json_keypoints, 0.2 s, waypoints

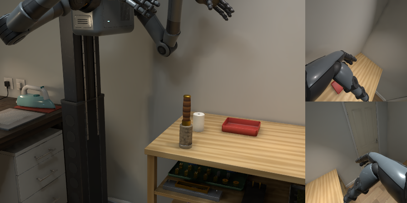R 458 -284 593, 53 58 -62, 76 -64 5, 96, tips 17 -13 122, 29 106 123, 6 107 125, -18 107 121. L 521 217 579, 64 -48 -60, -48 -86 18, 96, tips 17 13 122, 29 -106 123, 6 -107 125, -18 -107 121. Base. Camera 1064 -1260 601, -50 82 -28, 86 52 0
{"right": {"points": [394.3, -354.3, 667.3, 413.5, -247.0, 590.5, 502.0, -321.8, 595.7], "thumb": [16.8, -12.7, 121.9], "index": [29.1, 105.9, 123.5], "middle": [5.6, 107.0, 124.6], "ring": [-18.0, 106.8, 121.1]}, "left": {"points": [444.1, 275.1, 650.8, 493.5, 167.4, 589.7, 549.0, 267.1, 569.0], "thumb": [16.9, 12.7, 121.9], "index": [29.1, -106.1, 123.4], "middle": [5.6, -107.0, 124.6], "ring": [-18.0, -107.0, 121.0]}, "base": [0.0, 0.0, 0.000]}

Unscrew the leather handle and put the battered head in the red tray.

{"right": {"points": [398.9, -354.2, 666.0, 417.8, -247.0, 589.2, 506.3, -321.8, 594.1]}, "left": {"points": [448.6, 275.2, 649.2, 497.8, 167.5, 588.0, 553.3, 267.2, 567.1]}}
